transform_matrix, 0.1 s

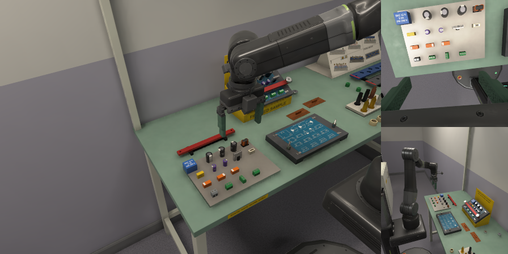R 365 309 234, 0 0 -100, -5 -100 0, 110. Base. Camera -99 684 693, 72 -33 -61, -48 -88 -8
matrix: 0.999 -0.053 0.000 0.365 -0.053 -0.999 -0.002 0.309 0.000 0.002 -1.000 0.234; gripper: 0.110
base: 0.000 0.000 0.000

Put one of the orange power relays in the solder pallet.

matrix: 0.972 -0.234 0.000 0.382 -0.234 -0.972 -0.003 0.334 0.000 0.003 -1.000 0.229; gripper: 0.070
